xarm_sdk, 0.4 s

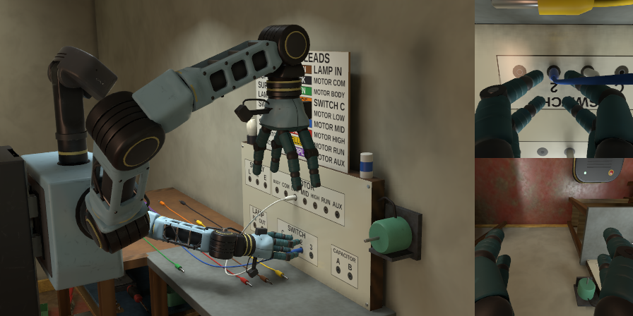R 320 -420 443, 0 0 -100, 0 100 0, 112, tips 19 -66 131, 19 66 131, -19 66 131, -19 -66 131. L 664 103 84, 98 -1 -21, 1 100 0, 23, tips 19 19 131, 19 -20 131, -19 -19 131, -19 18 131. Base. Camera -236 -1310 691, 45 87 -20, 88 -47 -3
right.set_servo_cartesian([320.0, -419.7, 443.3, 179.9, -0.1, -180.0])
right.set_gripper_position(850)
right.move_thumb(18.6, -65.9, 131.1)
right.move_index(18.6, 65.7, 131.2)
right.move_middle(-18.6, 65.7, 131.2)
right.move_ring(-18.6, -65.7, 131.2)
left.set_servo_cartesian([663.9, 102.6, 83.6, 178.8, 77.9, 178.3])
left.set_gripper_position(176)
left.move_thumb(18.6, 19.5, 131.2)
left.move_index(18.6, -19.8, 131.2)
left.move_middle(-18.6, -18.7, 130.7)
left.move_ring(-18.6, 18.4, 130.7)
base.move(0.0, 0.0, 0.0)

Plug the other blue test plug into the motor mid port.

right.set_servo_cartesian([320.2, -419.7, 443.3, 179.9, -0.1, -180.0])
left.set_servo_cartesian([652.7, 102.6, 86.0, 179.3, 77.1, 178.9])
left.set_gripper_position(172)
left.move_thumb(18.6, 19.9, 130.8)
left.move_index(18.6, -19.8, 131.3)
left.move_middle(-18.6, -19.2, 130.8)
left.move_ring(-18.6, 18.9, 130.8)
base.move(-0.1, 0.0, 0.0)
